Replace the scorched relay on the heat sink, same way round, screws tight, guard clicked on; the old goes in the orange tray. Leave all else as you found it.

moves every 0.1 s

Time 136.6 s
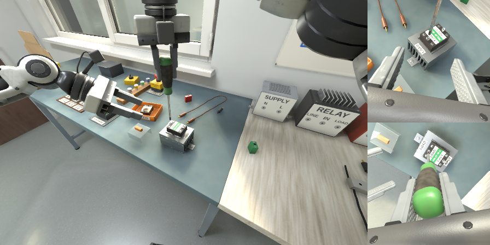C542 R486537340500600500596500528029e540498294 L466560335579559519524500403064e375535270 E506542

hold
R500500500
hold
R500502500 L500500500500499500500
R501505500
R501506500
R501505501
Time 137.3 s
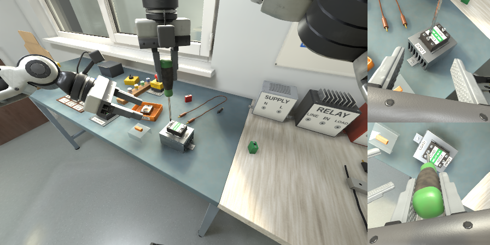C542 R487539340500600500596500528029e541498295 L466560335578559520525500403064e375535270 E506542

R500505500
R500506500
R500506500
hold
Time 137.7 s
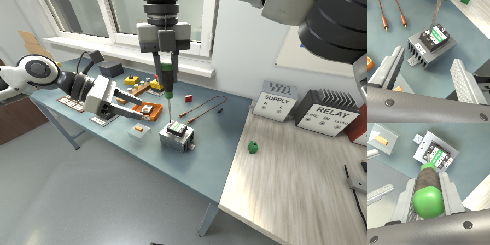C542 R487540340500600500596500528029e542499296 L466560335578559520525500403064e375535270 E506542

hold
R500504500500524500500
R500504500500548500500
R500504499500559500500 L500500500
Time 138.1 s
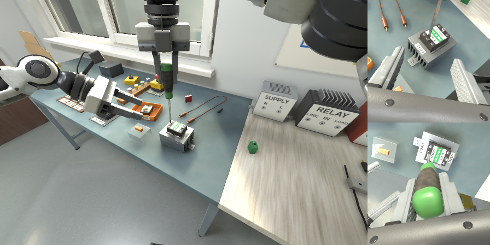C542 R487540340499600500600501494029e542498295 L466560335578559520525500403064e375535270 E506542

R500504499499560500500
R499504499499560500500e497493495
R499504499499560500500
R498504499500560499500
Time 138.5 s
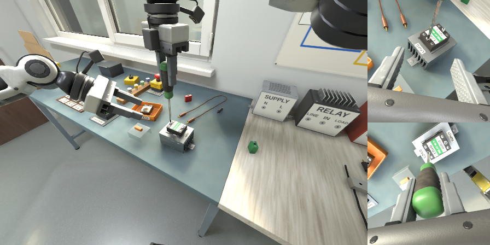C542 R487540340500600500559500420029e542495293 L466559335578559520525500403064e375535270 E506542

R498504499500559500500
R499504499500560500500
R499504500500560500500
R498504500500560500500e495493495
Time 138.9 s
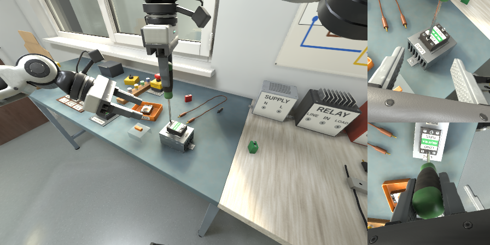C542 R487540339500600500476500403029e540493292 L466559335578559520525500403064e375535270 E506542

R498504500500560500500e495493494
R498504500500560500500e495494495
R498504501500560500500e494495495
R498504501500560500500
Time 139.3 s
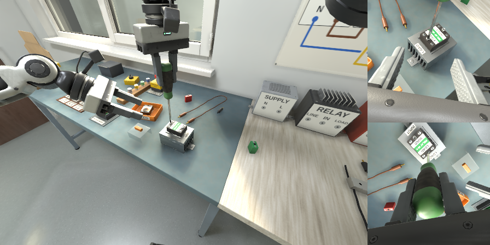C542 R486540339500600500410500456029e538490290 L466560335578559520525500403064e375535270 E506542

R498504501500560500500e497499499
R498504501500560500500e498500500
R499504502500560500500e499502501
R499504502500560500500e500503501
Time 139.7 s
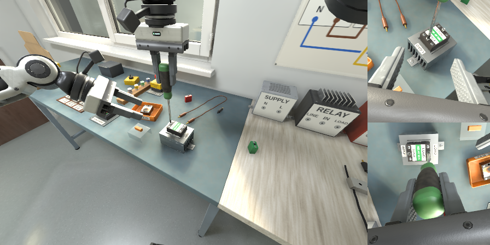C542 R486540340500600500409500541029e537490289 L466560335578559520525500403064e375535270 E506542

R499504502500560500500e501503501
R500504501500559500500e500501500
R500504501500555500500e501500500
R500500501500536500500
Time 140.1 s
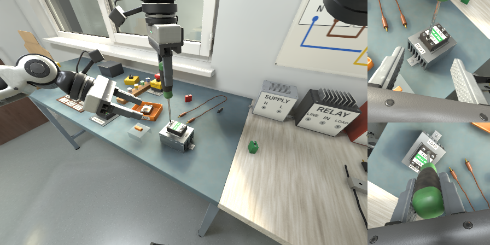C542 R486540340500600500470500595029e537490289 L466559335578559520525500403064e375535270 E506542

R499496501500510500500
R499495500500479500500
R499497499500454500500
R500499499500443500500
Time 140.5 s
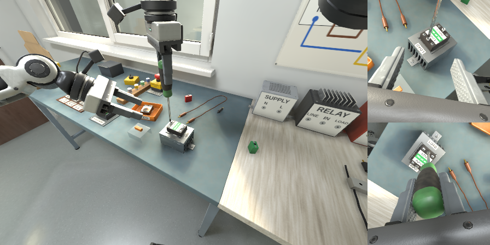C542 R486539340500600500450500587029e537491290 L466560335578559520525500403064e375535270 E506542

R500500499500441500500
R500500499500441500500
R500500499500441500500
R500500499500441500500
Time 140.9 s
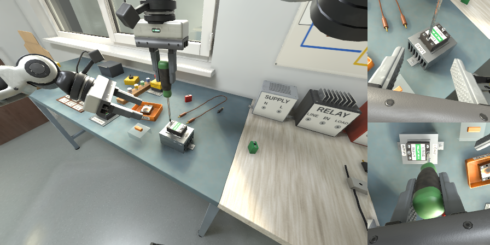C542 R486539340500600500402500517029e539493292 L466560335578559520525500403064e375535270 E506542

R501500499500441500500
R501500499500441501500e504501502
R501500499500441501500
R501499499500440500500
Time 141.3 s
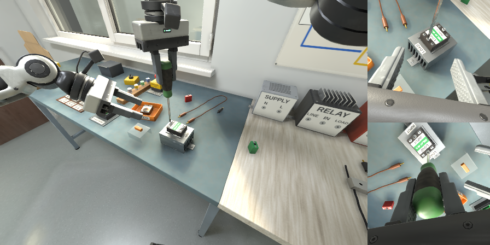C542 R486539339500600500423500436029e541494293 L466560335578559520525500403064e375535270 E506542

R501500500500440500500
R501500501500441500500
R501500500500441500500
R501500500500441500500
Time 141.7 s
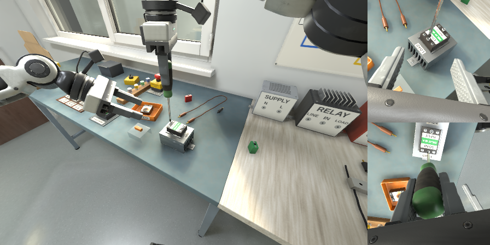C542 R487539339500600500500500400029e542497295 L466560335578559520525500403064e375535270 E506542

R501500501500441500500e501503502
R500500501500440500500
R500500501500440500500
R500500501500441500500
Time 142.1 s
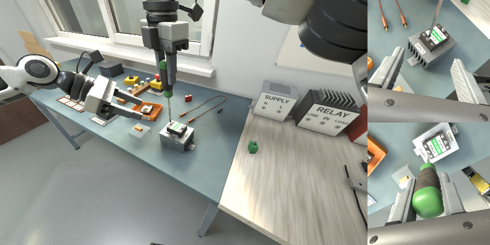C542 R487539340500600500577500437029e542499296 L466560335578559520525500403064e375535270 E506542

R500499501500441500500
R500500501500441500500
R499501501500444500500
R499501501500465500500
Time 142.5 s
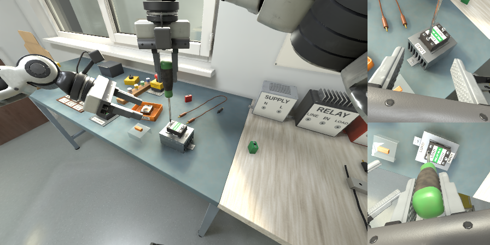C542 R487539340500600500599500516029e542502297 L466560335578559520525500403064e375535270 E506542

R500502500500487500500
R500505499
R500506500
R500504500
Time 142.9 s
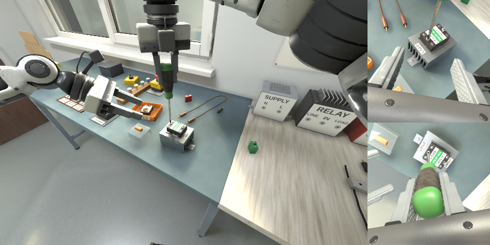C542 R487541340500600500596500528029e542502297 L466560335578559520525500403064e375535270 E506542

hold
hold
R500504500500524500500
R500504500500548500500
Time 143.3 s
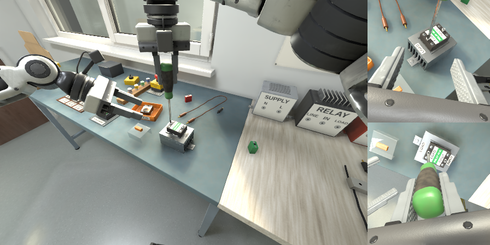C542 R487541340500600500600500505029e542502297 L466560335578559520525500403064e375535270 E506542

R500504500499559500500e500494497
R500504500499560500500
R499504499500560500500
R499504499500560500500
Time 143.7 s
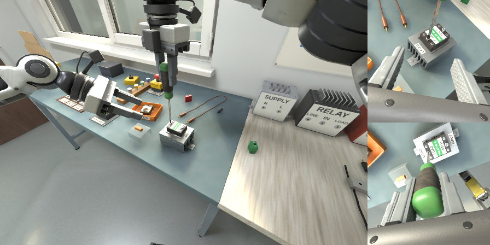C542 R487540340500600500568500427029e542499296 L466560335578559520525500403064e375535270 E506542

R499504499500561500500
R499504499499561500500
R499504499500560500500
R498504500500560500500
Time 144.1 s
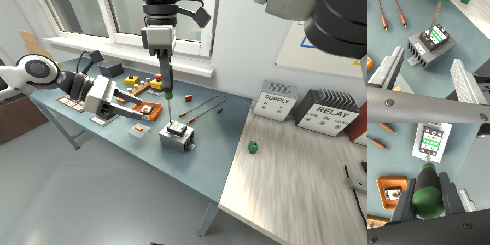C542 R487540339500600500488501401029e542497295 L466560335578559520525500403064e375535270 E506542

R498504500500560500500
R498504500500560500500e497493496
R498504500500560501500e497492495
R498504501500561501500
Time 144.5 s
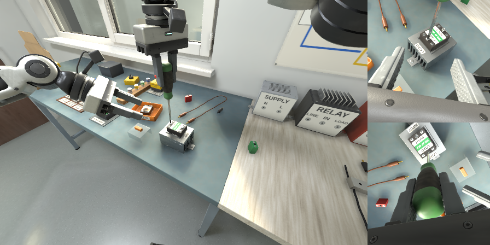C542 R486540339500600500416500446029e541494293 L466560335578559520525500403064e375535270 E506542

R498504501500561500500
R498504501500560500500
R499504501500560500500
R499504501500560501500
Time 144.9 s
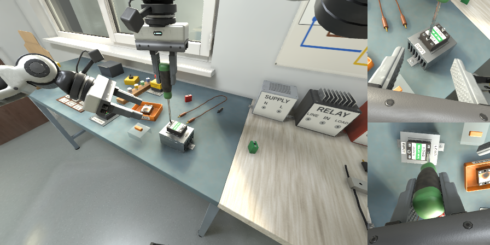C542 R486540340500600500405500530029e539492291 L466559335578559520525500403064e375535270 E506542

R499504502500560500500
R499504502500560500500
R499504502500561500500e495493494
R500504501500557500500e498496497
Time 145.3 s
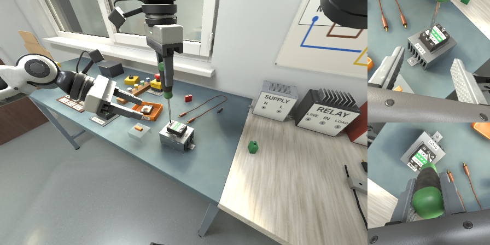C542 R486541340500600500462500592029e537490290 L466560335578559520525500403064e375535270 E506542

R499500501500536500500
R499496501500510500500
R499495500500479500500
R500497499500454500500
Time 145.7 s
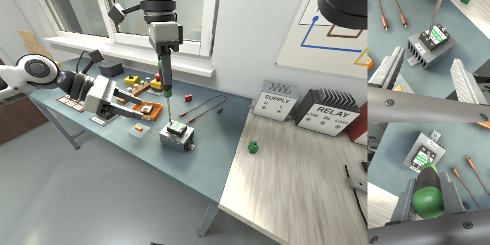C542 R486539340500600500459500591029e536490289 L466560335578559520525500403064e375535270 E506542

R501499499500443500500
R500500499500441500500
R500500499500441500500
R500500499500441500500
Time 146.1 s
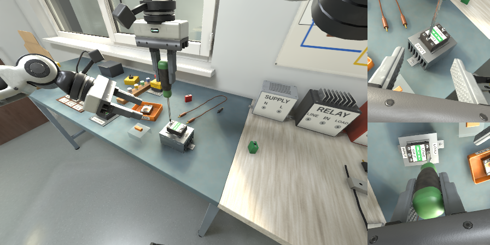C542 R486539340500600500404500528029e538493291 L466559335578559520525500403064e375535270 E506542

R501500499500441501500
R501500499500441500500
R501500500500441500500e502502502
R500500500500441500500
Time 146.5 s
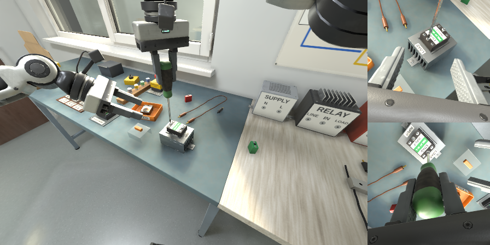C542 R486539339500600500417500444029e540495293 L466560335578559520525500403064e375535270 E506542

R501499500500441500500
R501500500500440500500
R501500500500440500500
R501500500500441500500
